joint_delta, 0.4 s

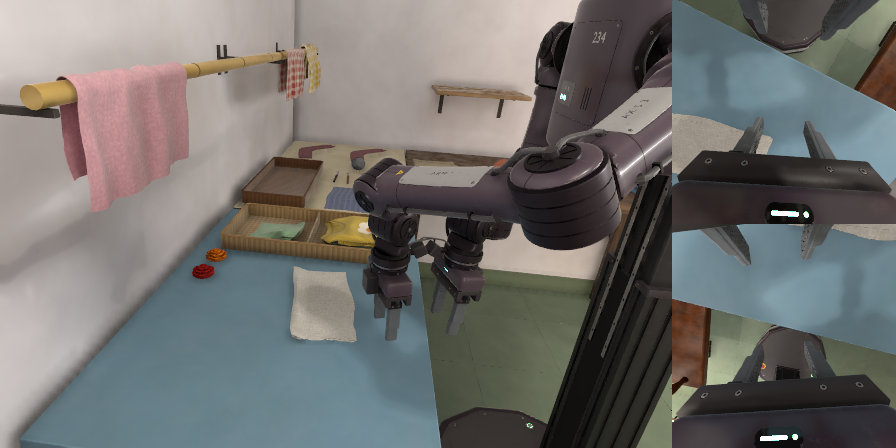R joints 5 -1 -62 92 19 -92 26, 319 107 54, 8 2 -100, 29 -96 0, 58. L joints 57 34 -84 87 -76 -24 -25, 435 142 54, -4 -1 -100, -29 96 0, 57. Torso joints 826. Base. Camera 507 818 547, 4 -91 -40, -100 -7 6

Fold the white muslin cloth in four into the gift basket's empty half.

R499496509494497502495500 L501494499488500503494500 B516499488
